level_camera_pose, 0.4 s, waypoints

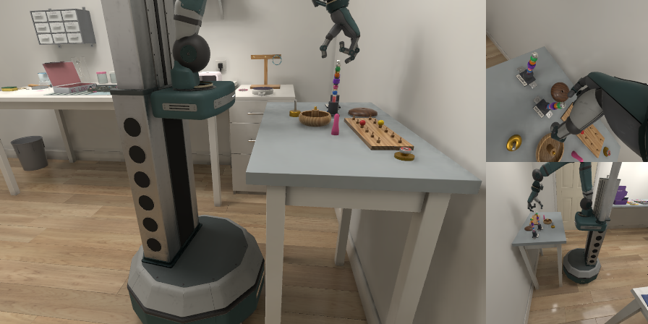R 294 53 941, -30 95 -3, 95 30 4, 42, tips 15 6 120, 15 82 116, 6 43 74. Base. Camera 1033, -1 39 92, 100 3 0
R574513485470595497595530504042t500500500i500500500m500500500 B500500500

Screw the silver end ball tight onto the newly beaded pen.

R574515485469594487592533519018t502518486i502487492
